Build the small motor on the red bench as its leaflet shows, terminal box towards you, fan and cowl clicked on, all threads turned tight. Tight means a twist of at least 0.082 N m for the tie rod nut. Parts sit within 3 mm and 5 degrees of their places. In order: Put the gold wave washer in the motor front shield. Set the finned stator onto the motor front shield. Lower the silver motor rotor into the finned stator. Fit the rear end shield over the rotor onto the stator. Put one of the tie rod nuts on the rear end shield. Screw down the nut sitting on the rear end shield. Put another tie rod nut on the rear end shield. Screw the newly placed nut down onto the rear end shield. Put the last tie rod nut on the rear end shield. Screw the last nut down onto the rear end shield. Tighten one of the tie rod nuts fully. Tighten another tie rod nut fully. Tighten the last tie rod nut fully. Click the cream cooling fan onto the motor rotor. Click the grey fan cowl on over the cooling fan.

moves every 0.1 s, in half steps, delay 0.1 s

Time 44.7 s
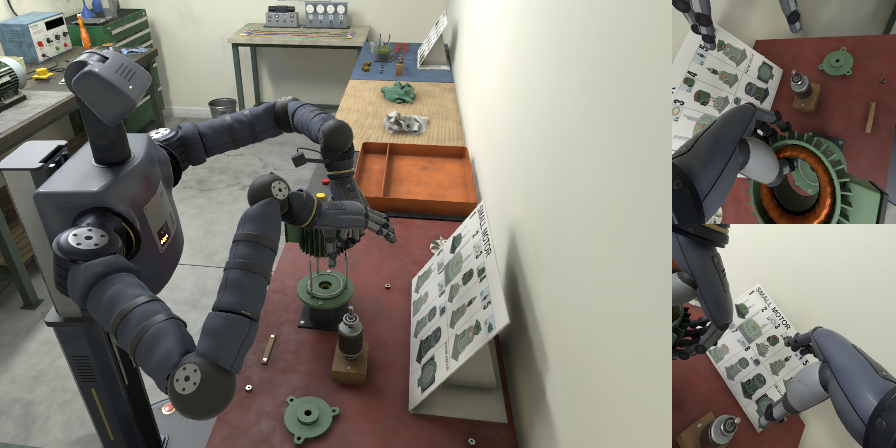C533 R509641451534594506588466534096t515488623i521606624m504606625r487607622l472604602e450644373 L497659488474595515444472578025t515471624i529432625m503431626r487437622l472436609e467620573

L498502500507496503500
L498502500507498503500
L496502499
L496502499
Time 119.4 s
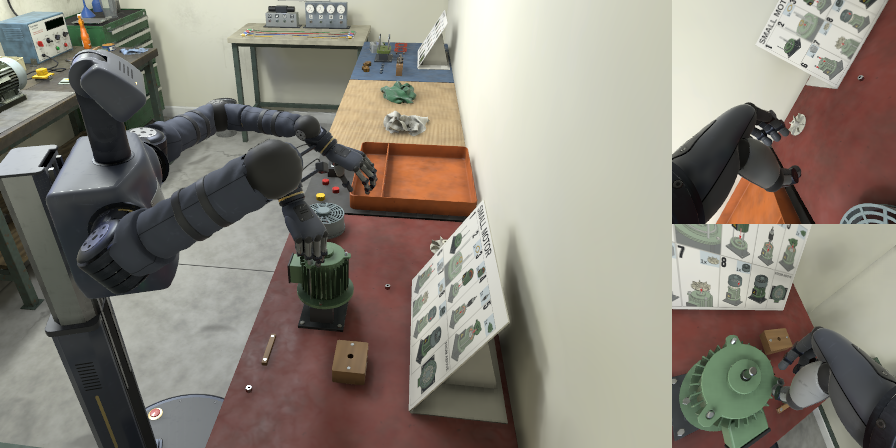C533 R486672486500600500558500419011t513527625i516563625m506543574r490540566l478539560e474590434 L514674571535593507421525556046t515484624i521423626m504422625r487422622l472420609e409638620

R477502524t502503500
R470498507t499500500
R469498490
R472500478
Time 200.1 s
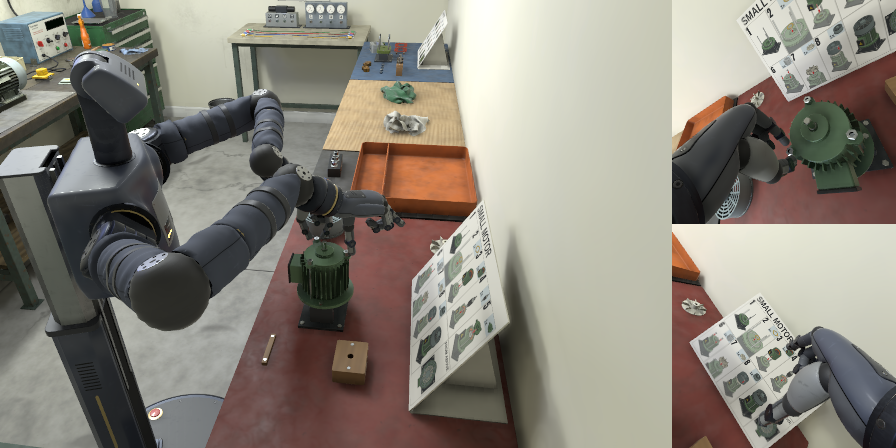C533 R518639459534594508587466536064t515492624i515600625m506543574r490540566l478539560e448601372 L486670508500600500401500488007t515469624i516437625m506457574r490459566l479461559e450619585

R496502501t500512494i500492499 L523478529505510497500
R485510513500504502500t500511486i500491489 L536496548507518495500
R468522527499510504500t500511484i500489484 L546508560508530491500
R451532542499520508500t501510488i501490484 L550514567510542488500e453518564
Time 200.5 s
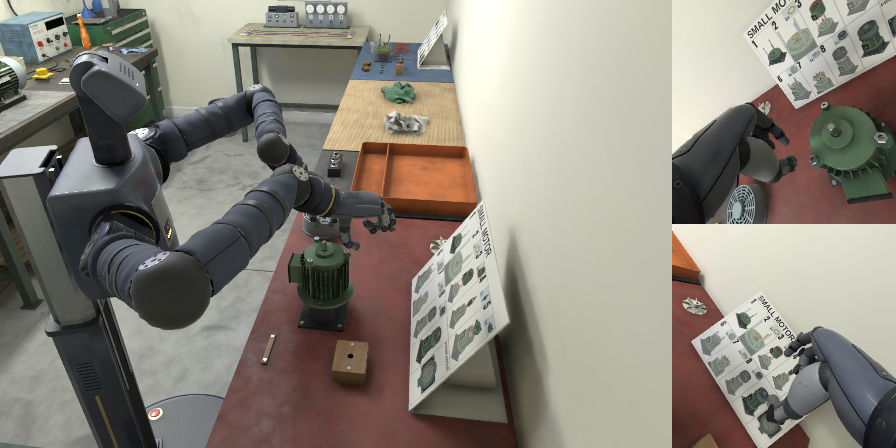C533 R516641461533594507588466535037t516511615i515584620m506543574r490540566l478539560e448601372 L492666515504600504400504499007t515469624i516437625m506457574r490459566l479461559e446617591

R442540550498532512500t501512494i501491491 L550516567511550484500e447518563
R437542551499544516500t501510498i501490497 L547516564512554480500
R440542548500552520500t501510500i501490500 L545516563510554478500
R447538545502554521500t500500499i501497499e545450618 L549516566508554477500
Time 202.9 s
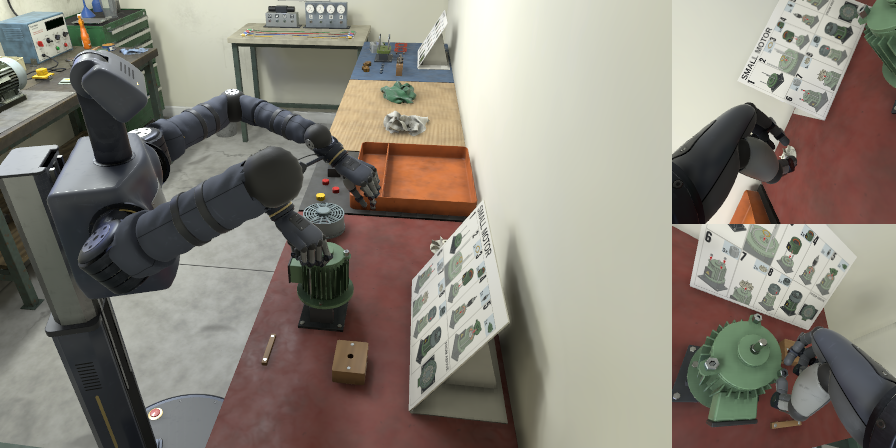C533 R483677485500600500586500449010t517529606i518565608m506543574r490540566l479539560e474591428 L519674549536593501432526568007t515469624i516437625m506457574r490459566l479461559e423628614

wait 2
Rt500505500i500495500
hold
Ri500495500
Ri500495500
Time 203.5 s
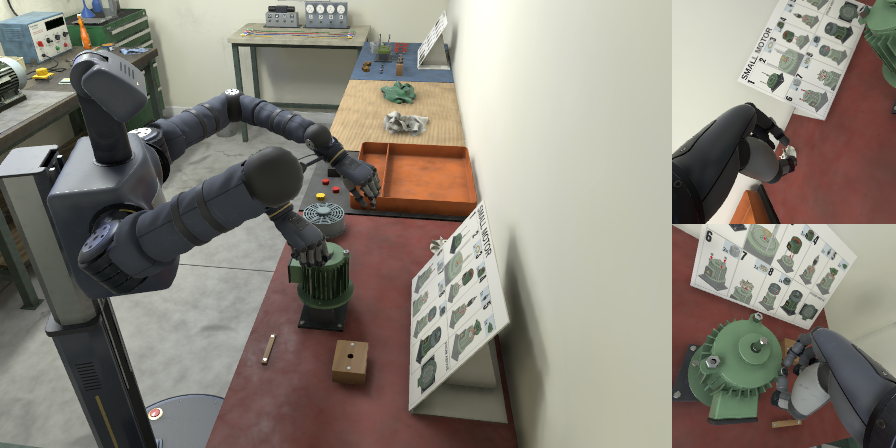C533 R482677485500600500586500449005t517533606i518562608m506543574r490540566l479539560e474591429 L519674549536593501432526568007t515469624i516437625m506457574r490459566l479461559e423628614

Rt500501500i500495500
Ri500500499
Rt501509494i502489493m500500498r500500499l500500499
Rt503520486i505480484m500500497r500500497l500500497
Rt505527479i507473477m500500497l501500497
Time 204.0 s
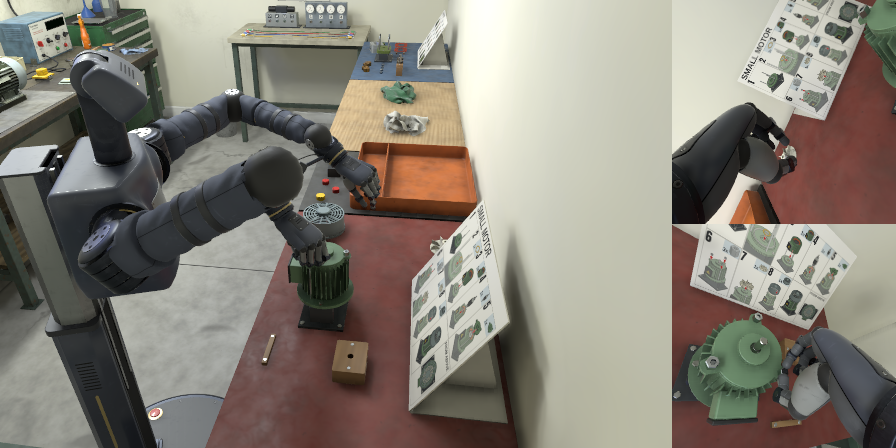C533 R482677485500600500586500449001t517535606i518558608m506543573r490540565l479539559e474591429 L519674549536593501432526568007t515469624i516437625m506457574r490459566l479461559e423628614

Rm500500497r500500497
R500500500500510502500t504528479i507472477m500500497r500500497l501501498
R500500500498524502500t504528478m500500497l501500498
R500502500498538500500i507471476m500500497r500500497l500500498
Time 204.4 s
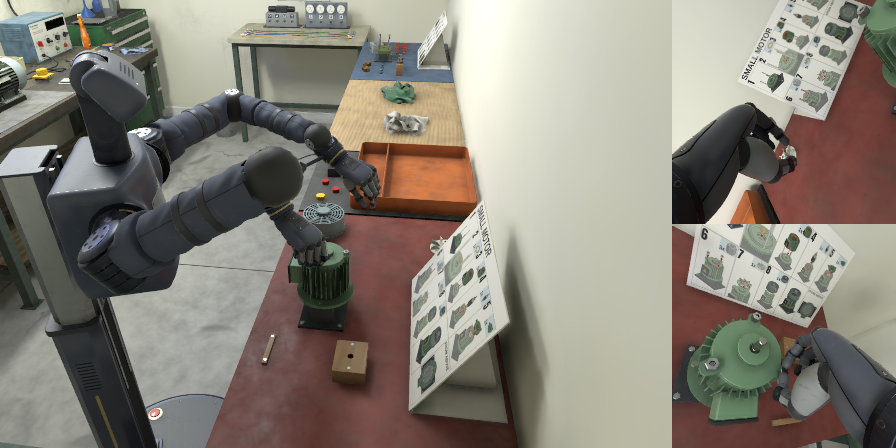C533 R482676485499600500584501445000t518536606i518559608m506544569r490540561l479540556e474591429 L519674549536593501432526568007t515469624i516437625m506457574r490459566l479461559e423628614

R500502500500548500500m500500497r500500497l500500498
R500502500500550500500e502504531
R500502500500546500500m500500497r500501498l500501498
R500502500500540500500
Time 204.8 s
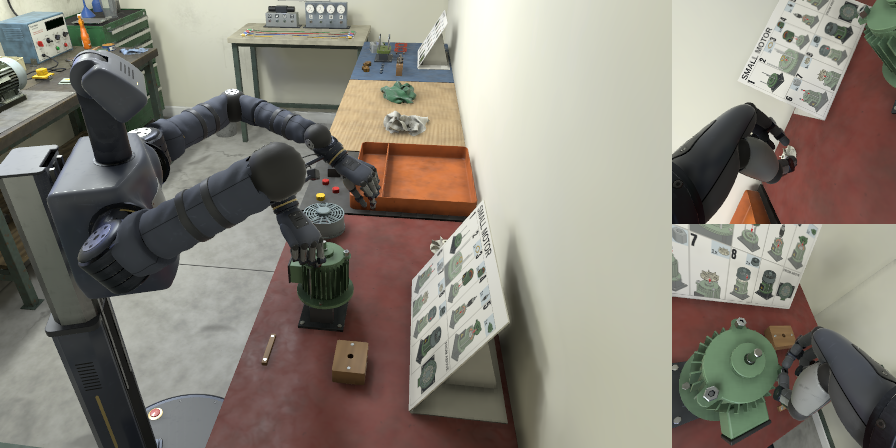C533 R482676486500600499561500421000t517537606i518559608m506544566r490540559l479540554e475592435 L519674549536593502432526568007t515469624i516437625m506457574r490459566l479461559e423628614

R500502500500532500500
R500502500500520500500i507471475m500501498r499501498l500501499
hold
hold
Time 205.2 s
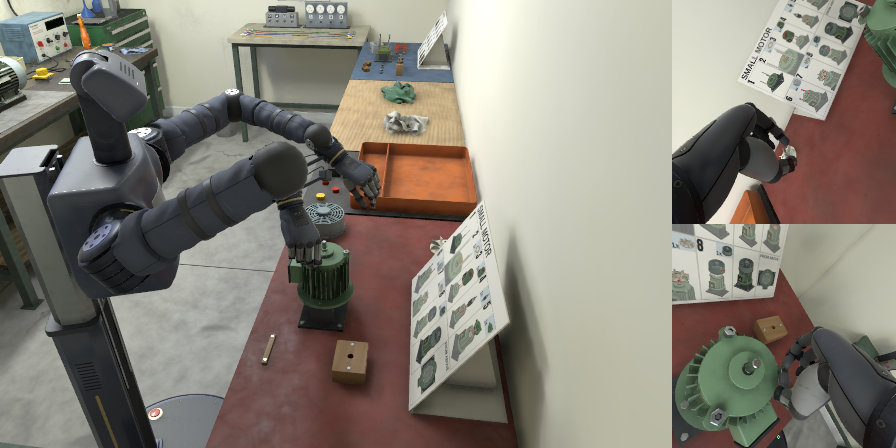C533 R482677486500600499544500410000t517537606i519559608m506544563r490541557l478541552e475593438 L519674549536593501432526568007t515469624i516437625m506457574r490459566l479461559e423628614

Rt504522484i505476483r500501500
Rt501508496i501491496r501500500
Rt500499500i500501500m500500501
Rt500498500i500502500r500499500
Rt500496500i500504500
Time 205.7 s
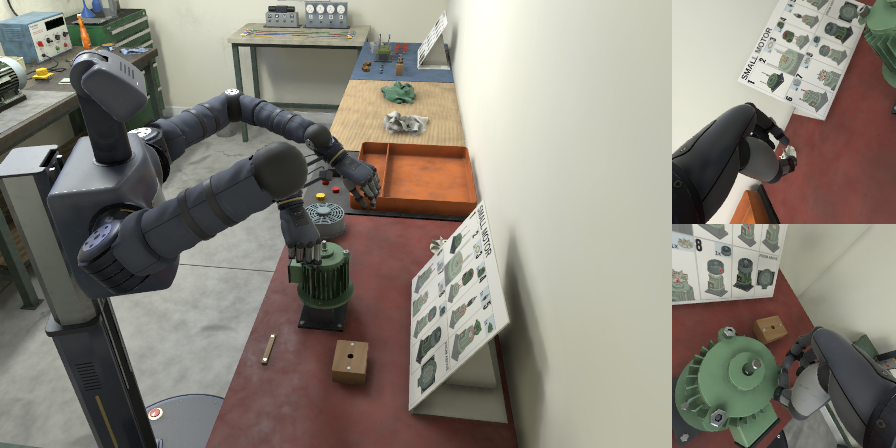C533 R482676486500600499544500410001t517536606i518559608m506545563r491542556l478541552e475593438 L519674549536593501432526568007t515469624i516437625m506457574r490459566l479461559e423628614

Rt500495500i500505500
Rt500494500i499505499m500499505r500499502l501498503
Rt500496500i499502499m500500506r500499506
R500498500500498500500m500500506r500499505l500498505
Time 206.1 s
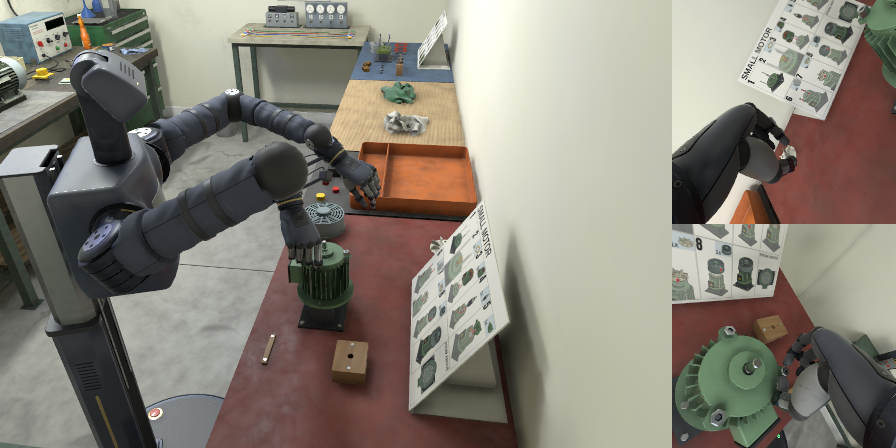C533 R482677486500600499544500410009t517531606i518564608m506544565r490541557l479541552e475594438 L519674549536593501432526568007t515469624i516437625m506457574r490459566l479461559e423628614

R500498500500484500500t501500500m500500506l500499504
R500500498500466500500r500500502l500500503
R500500498500452500500m500500502r500500502
R500500498502444500500m500500502r500500502l500500502
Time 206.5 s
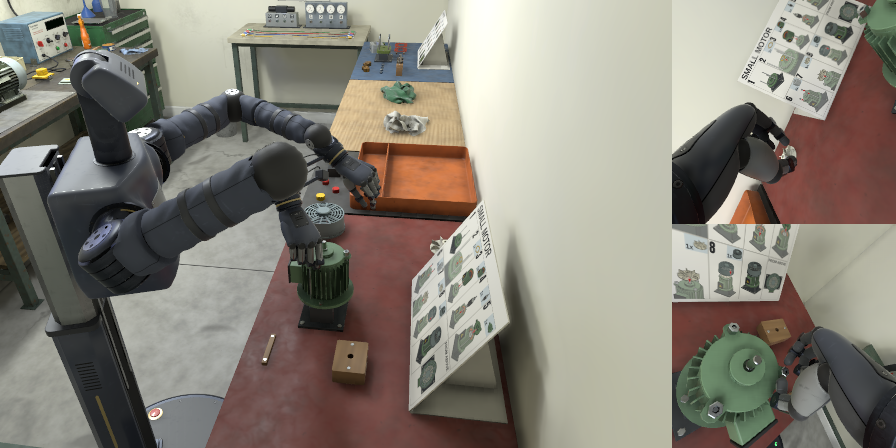C533 R482677486500600499554500416010t518529606i518565607m506544573r490540562l479539557e475593437 L519674549536593501432526568007t515469624i516437625m506457574r490459566l479461559e423628614

R500500498502440500500m500500501r500500502e493488464
R500500498500438500500
R500500498500438500500r500500502
R500500498500438500500
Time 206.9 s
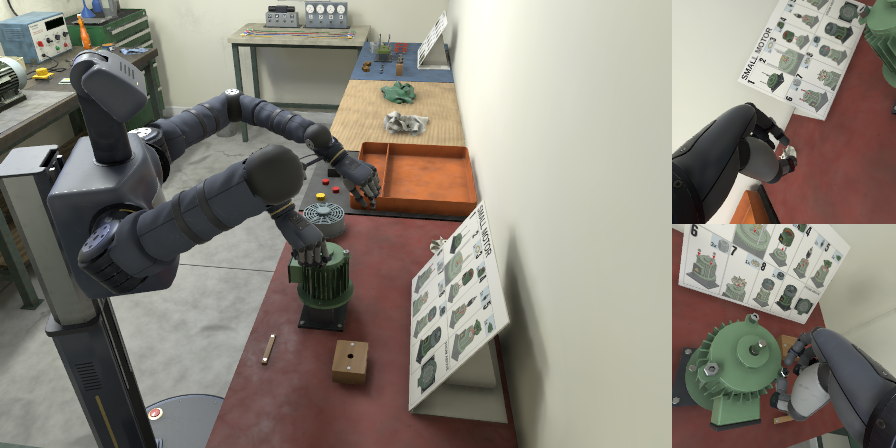C533 R483677485500600500585500447010t518529606i518565607m506544574r490540565l478539559e474591429 L519674549536593501432526568007t515469624i516437625m506457574r490459566l479461559e423628614

R502500498500444500500r500501501
R502500500500452500500
R500500500500462500500e493500462
R500500500500472500500
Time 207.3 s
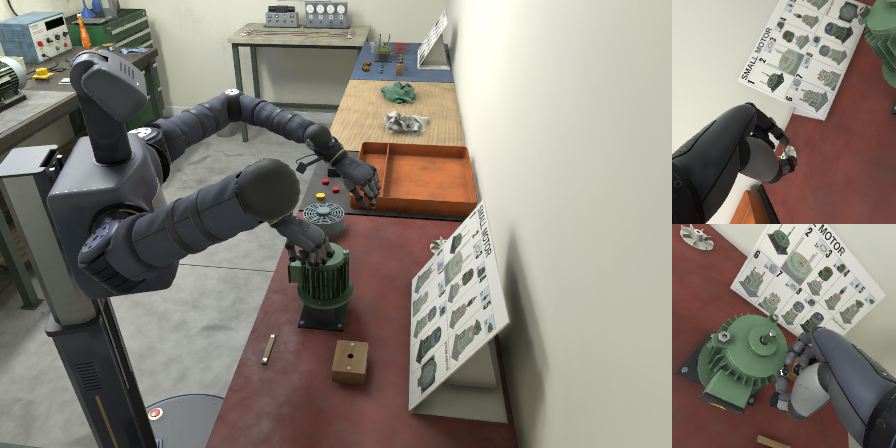C533 R483677485500600499599500486010t518529606i518565607m506544574r490540566l478539559e473592418 L519674549536593501432526568007t515469624i516437625m506457574r490459566l479461559e423628614

R500500500500486500500
R500500500
hold
hold
Rt500505500i501496500
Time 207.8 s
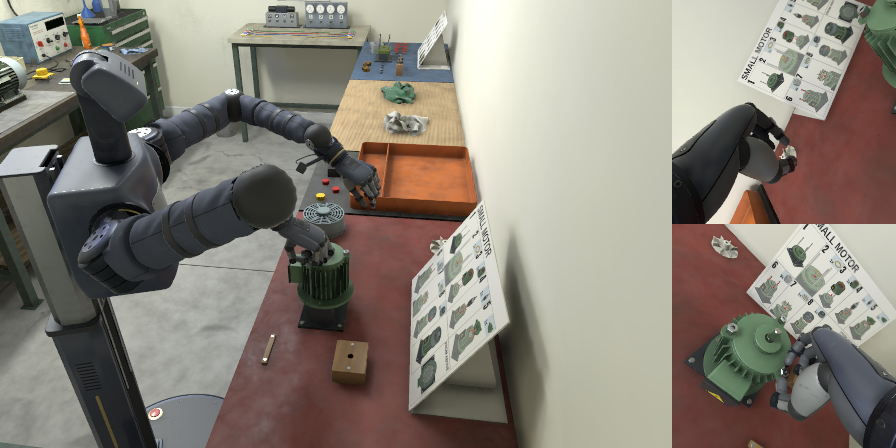C533 R483677485500600499600500499010t518529606i518565607m506544574r490540566l478539559e472592415 L519674549536593501432526568007t515469624i516437625m506457574r490459566l479461559e423628614

hold
Ri501496500
Ri500496500
Rt500498500i500496500
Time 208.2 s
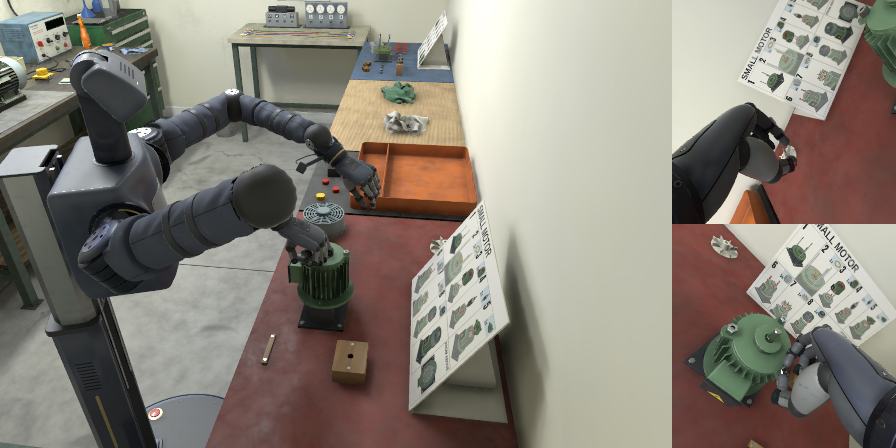C533 R483677485500600499600500499004t518534606i519561607m506544574r490540566l478539559e472592415 L519674549536593501432526568007t515469624i516437625m506457574r490459566l479461559e423628614

Rt500496500i500496500
Rt500503498i501496498
Rt502517491i503485490m500500498r500500497l501501498
Rt504528483i506477482m500500497
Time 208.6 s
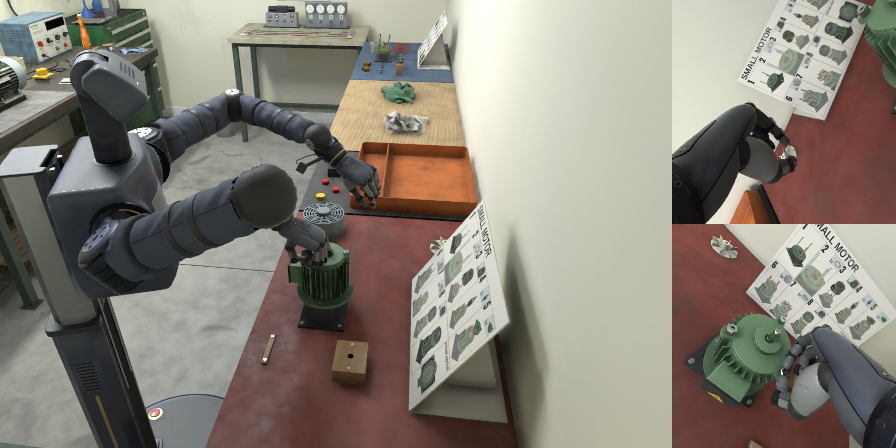C533 R483677485500600499600500499002t518533605i519557607m506544574r490540566l478539559e472592415 L519674549536593501432526568007t515469624i516437625m506457574r490459566l479461559e423628614

Rt504528480i506475478m500500497l501501497
R500500500502508500500t504529479i506473477m500500497r500500497
R500500500502522500500i507472476m500500497l500500498
R500498500502536500500t505529478m500500497r500500497l500500498
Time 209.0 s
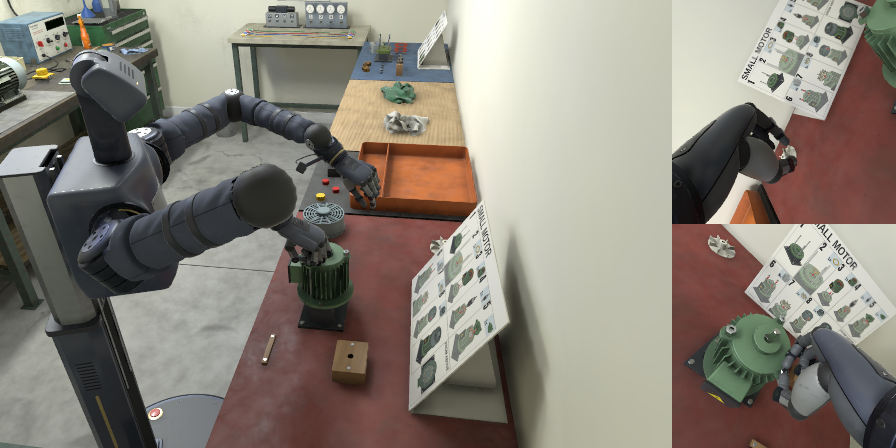C533 R483677485500600500600500495000t517536606i519558608m507544570r491541562l479540556e472592415 L519674549536593501432526568007t515469624i516437625m506457574r490459566l479461559e423628614

R500500500500546500500m500500497r499500497l500500498
R500500500500552500500e504494552
R500500500500556500500i507471474m500500497r500501497l500501498
R498500500500558500500
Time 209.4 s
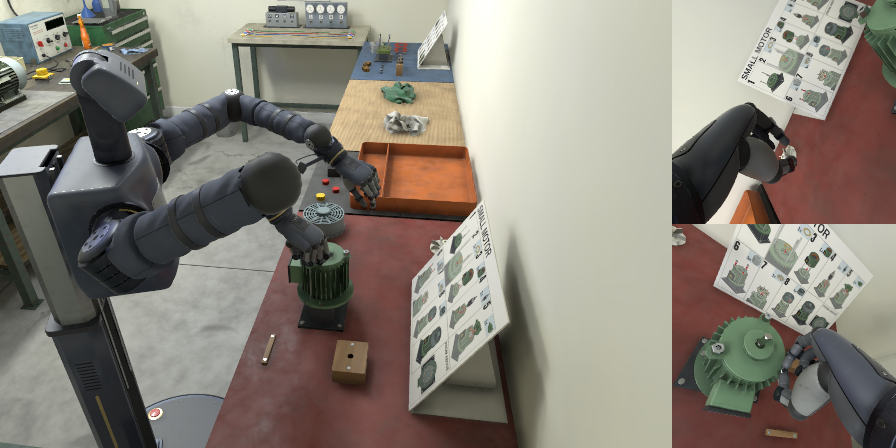C533 R483677485500600501592501461000t517536606i519558608m507544567r490540559l479540554e474591424 L519674549536593502432526568007t515469624i516437625m506457574r490459566l479461559e423628614

R498500500500556500500m500500497r500501498l500501498
R498500500500552502500
R498500500500546502500e500500531
R498500502500538500500m500501499r500501499l500501499
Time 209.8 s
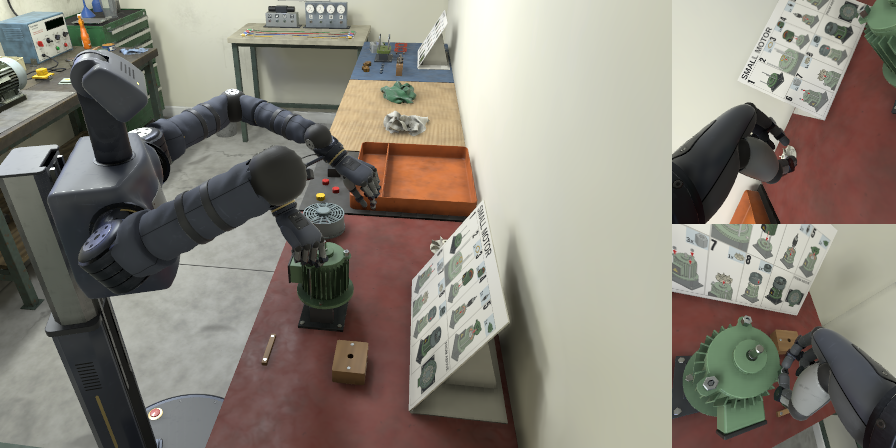C533 R482677486499600501569501428000t517536606i519559608m507544563r490541557l478541552e475593432 L519674549536593501432526568007t515469624i516437625m506457574r490459566l479461559e423628614

R498500500500530500500
R498500500500520500500
hold
hold
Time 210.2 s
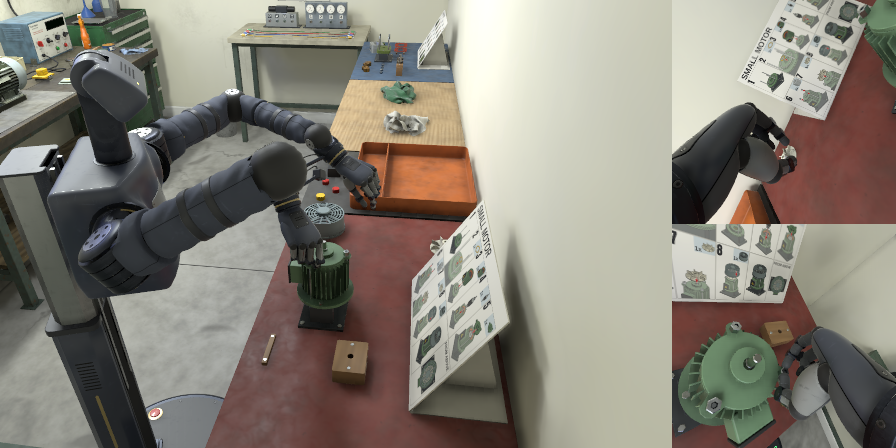C533 R482677486500600500555500416000t516536606i519559608m507545563r490542556l478542551e475593436 L519674549536593501432526568007t515469624i516437625m506457574r490459566l479461559e423628614

hold
R498500500500516500500
R498500500500532500500
R498500502500534500500
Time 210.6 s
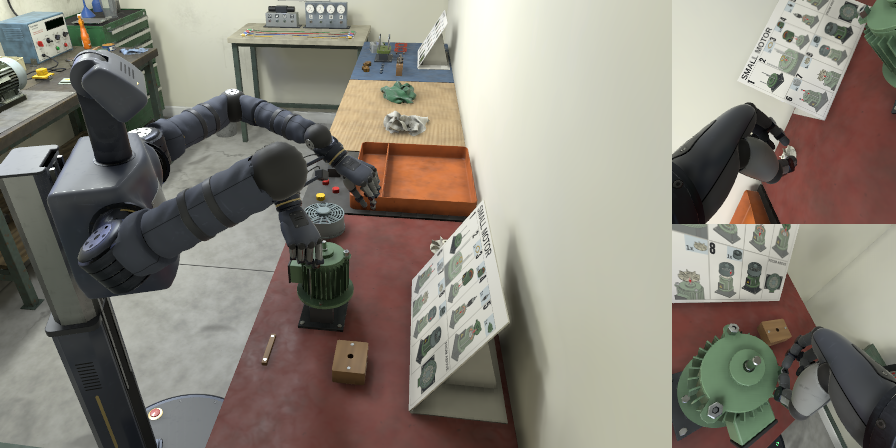C533 R482677486500600500548500412000t516536606i519559608m507545563r490542556l478542551e475593437 L519674549536593501432526568007t515469624i516437625m506457574r490459566l479461559e423628614

R498500502502528500500
R498500500502518500500
hold
hold
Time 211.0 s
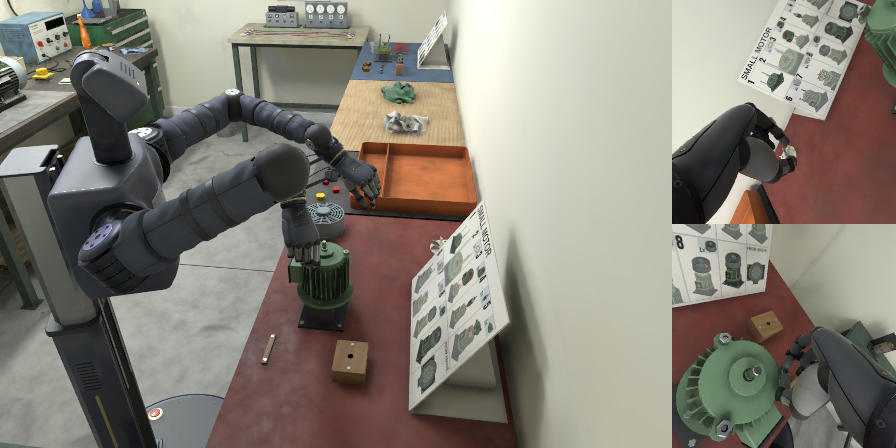C533 R482677486500600501533501406000t515536606i519559609m507545563r490542556l478542551e476594439 L519674549536593501432526568007t515469624i516437625m506457574r490459566l479461559e423628614

R498500500500516502500e491486513
R496500501500530502500e469454537
R496500501500534500500e456438549
R496500501500530500500e460450541
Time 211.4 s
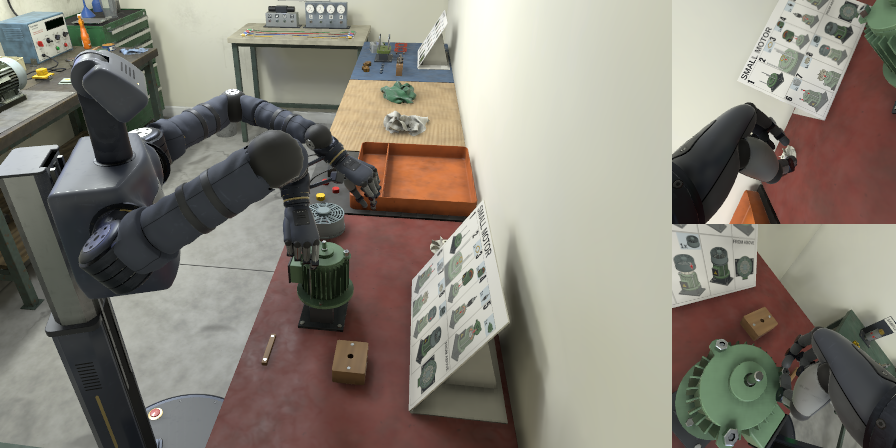C533 R483677486499600500520500402000t514537606i519559609m507545563r490542556l478542551e473590442 L520674549536593502432525568007t515469624i516437625m506457574r490459566l479461559e423628614

R496500499502518500500
R496500499502508500500
hold
hold
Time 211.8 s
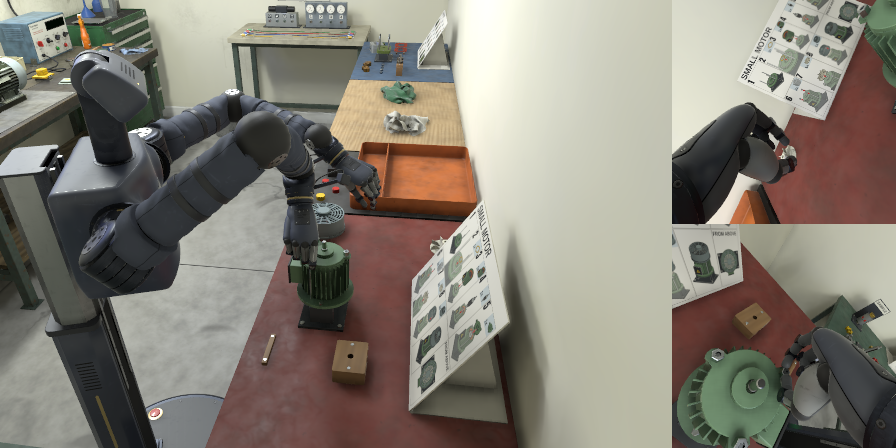C533 R483677486499600501509501400000t513537606i519559609m507545563r490542556l478542551e468584447 L519674549536593501432526568007t515469624i516437625m506457574r490459566l479461559e423628614

R498498500500500500500t511528477r499501499
hold
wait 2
R498500500500500500500
hold
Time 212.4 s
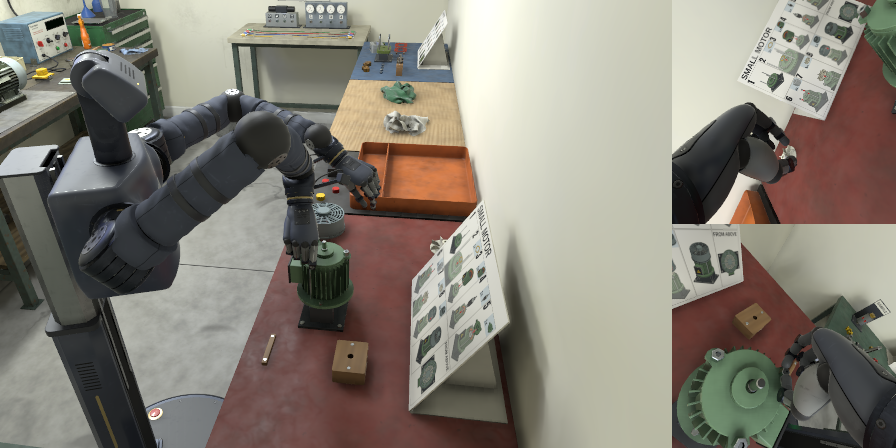C533 R483677486500600501510501400000t513537606i519559609m507545563r490543556l478542551e468584448 L519674549536593501432526568007t515469624i516437625m506457574r490459566l479461559e423628614

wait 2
Rt511528478i506471475
Rt506515491i502484490
R496500499500504500500t500499500i500499500
Rt500498500i500502500
Rt499497500i499504500
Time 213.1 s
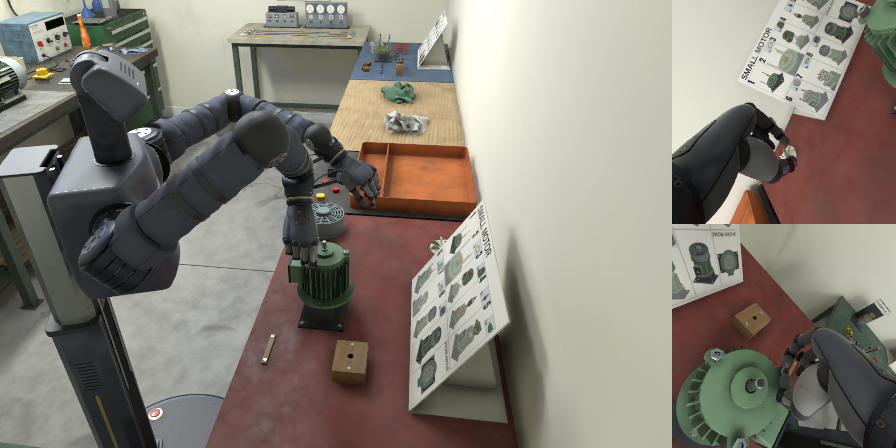C533 R482677486500600500509500400001t513536606i520559609m507545563r490543556l478542551e468584448 L519674549536593501432526568007t515469624i516437625m506457574r490459566l479461559e423628614

Rt500496500i499505500
Rt501494500i499506499m500499503r500498502l500499502
R500500500t503495500i499503499m500499506r500499503
Rt503497500i499501499m500500507r500498507l501498505
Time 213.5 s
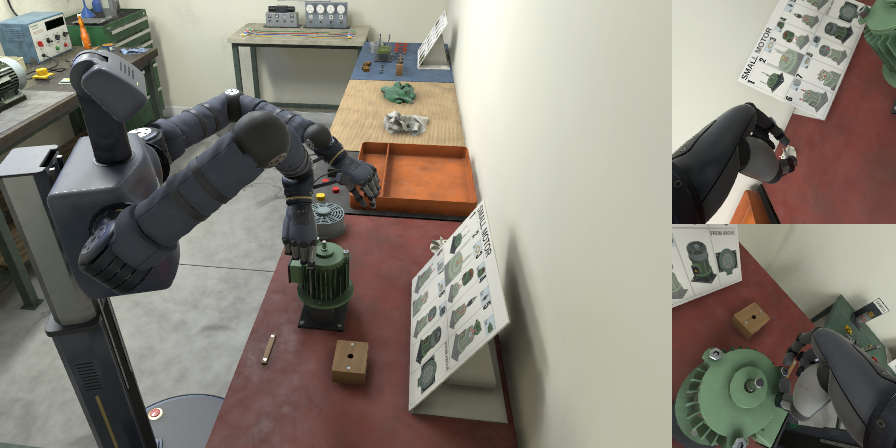C533 R482677486500600500509500400009t514531606i519565608m507544564r490542557l478542552e468584448 L519674549536593501432526568007t515469624i516437625m506457574r490459566l479461559e423628614

Rt503499500i499499500m500500506l501497504
Rt502500500m500500505l501498505
Rm500500504r500500502l501499504
R500498500r500500502l501500502
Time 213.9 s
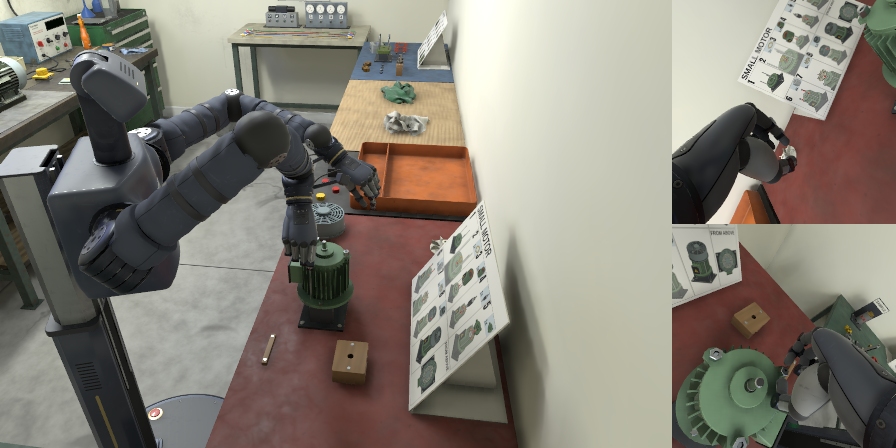C533 R482677486500600500509500400011t517529606i517565608m507544572r490540563l478539557e468584448 L519674549536593501432526568007t515469624i516437625m506457574r490459566l479461559e423628614

R500486500500496500500r500500502l500500502
R500466500500492500500r500500502
R502456500500478500500
R506456501500458500500e477468479
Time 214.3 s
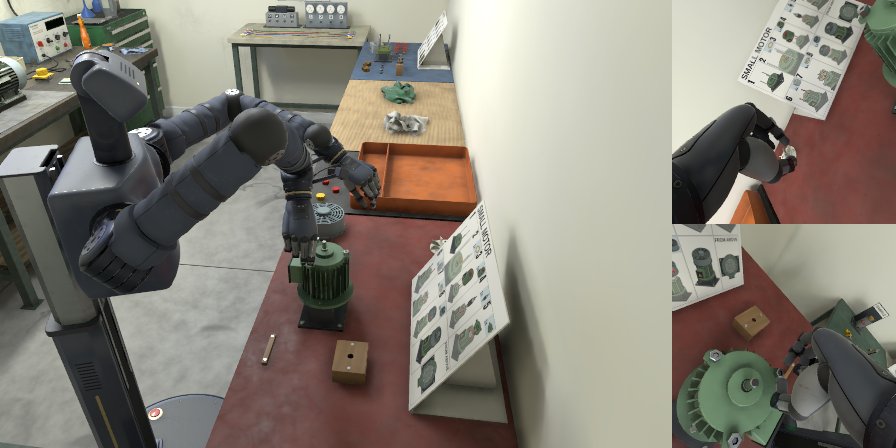C533 R482672486500600500513500401010t517529606i517565608m507544574r490540565l478539560e467582447 L519674549536593501432526568007t515469624i516437625m506457574r490459566l479461559e423628614

R510462502500444500500
R513470505500440500500
R515480507500440500500e511506455
R517486505500438500500e516512450
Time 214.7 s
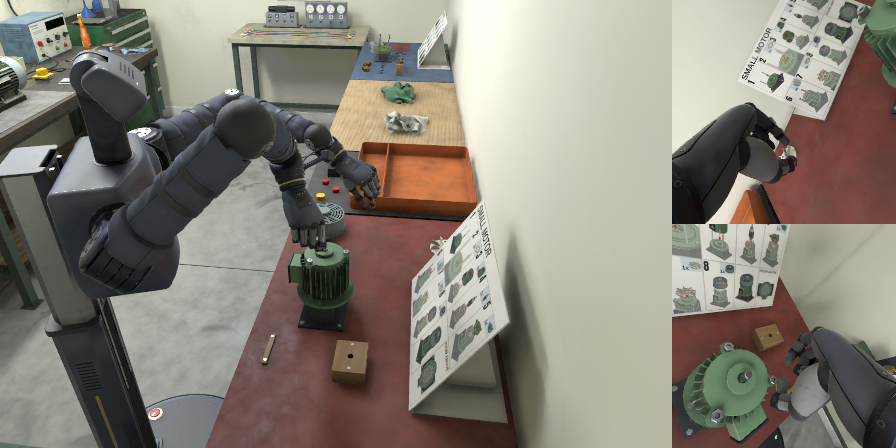C533 R485665487499600500552500414010t517529606i517565608m507544574r490540566l478539560e463577441 L519674549536593501432526568007t515469624i516437625m506457574r490459566l479461559e423628614

R519492506500438500500e507506452
R517494505500438498500e500500455
R513496507502438498500e499502451
R513496507502440500500
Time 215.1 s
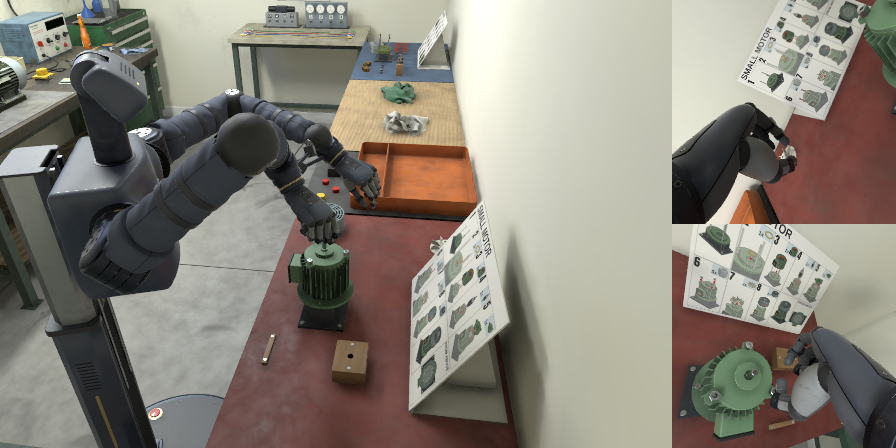C533 R489663488500600500585500447010t517529606i517565608m507544574r490540566l478539560e465578431 L519674549536593501432526568007t515469624i516437625m506457574r490459566l479461559e423628614

R515498505500440500500
R516500503500438500500
R516502503500438500500
R513502505500438500500e499520441
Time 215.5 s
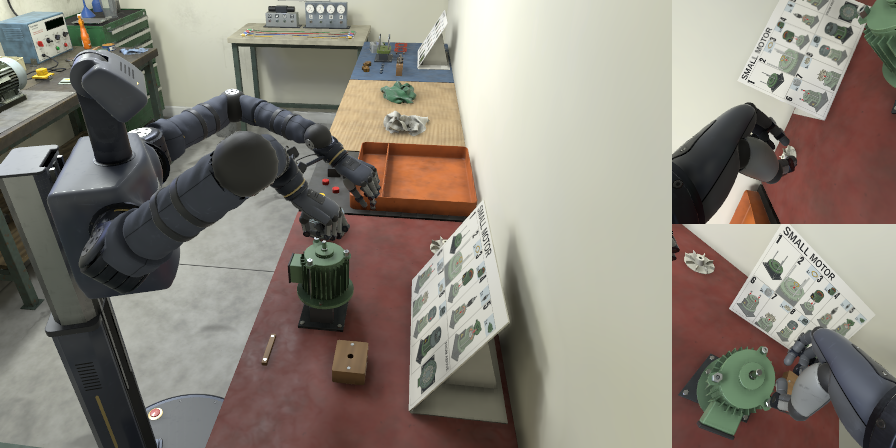C533 R492662490499600500599501490010t517529606i517565608m507544574r490540566l478539560e466581419 L519674549536593501432526568007t515469624i516437625m506457574r490459566l479461559e423628614

R513500507502438500500e497522442
R513500505502438498500
R513502505500440498500
R513504505500440500500
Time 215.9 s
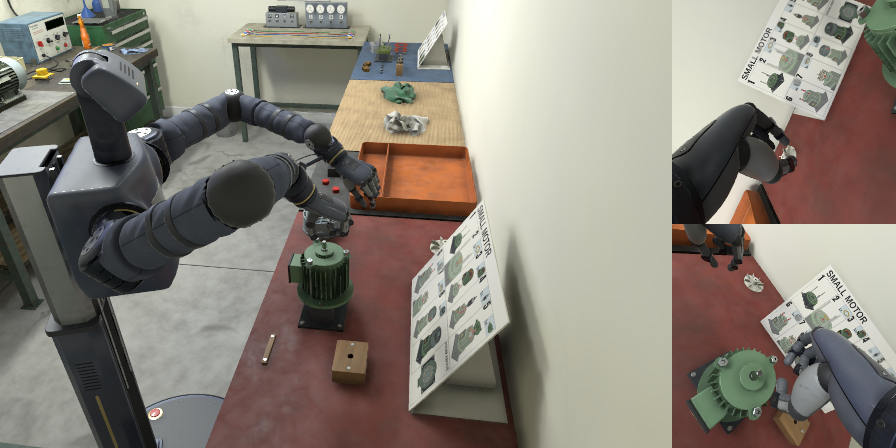C533 R495663491500600500594500535010t517529606i517565608m507544574r490540566l478539560e466586406 L519674549536593501432526568007t515469624i516437625m506457574r490459566l479461559e423628614

R515504505500438500500e500534457
R515504505502438500500e500532465
R515504507502438500500
R517506507500436500500
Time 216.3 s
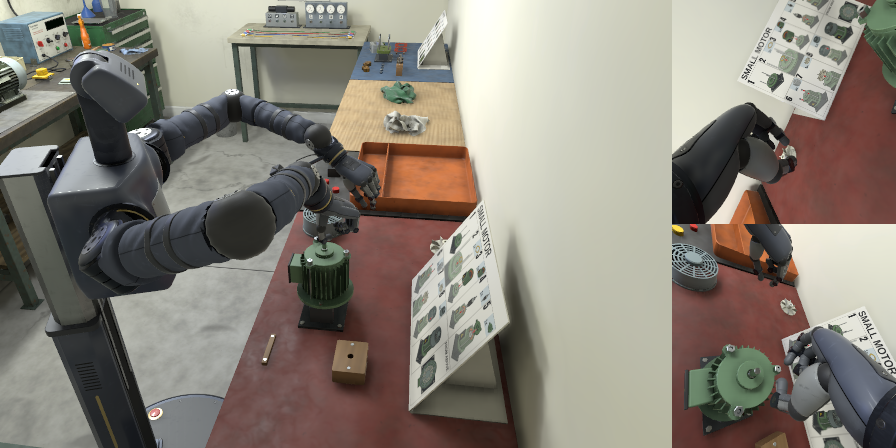C533 R498663492499600501569500573010t517529606i517565608m507544574r490540566l478539560e466593398 L519674549536593501432526568007t515469624i516437625m506457574r490459566l479461559e423628614

R519510506500436500500
R519514506500438498500
R517518505500438498500
R517522507500440500500
